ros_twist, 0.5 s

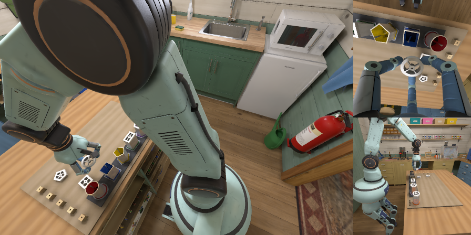R 388 100 159, 1 0 -100, 36 93 0, 45, tips 0 -31 146, 26 15 146, -27 15 146. Base. Camera 2 141 669, 24 -57 -78, -92 -39 0

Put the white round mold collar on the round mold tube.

twist: {linear: {x: -0.084, y: 0.120, z: -0.028}, angular: {x: 0.00, y: 0.00, z: 0.00}}
gripper: {position: 0.031}
thumb: {thumb_x: 0.000, thumb_y: 0.000, thumb_z: 0.000}
index: {index_x: 0.003, index_y: -0.001, index_z: 0.001}
middle: {middle_x: 0.000, middle_y: 0.000, middle_z: 0.000}
cmd_vel: {linear: {x: 0.000, y: 0.000}, angular: {z: 0.000}}
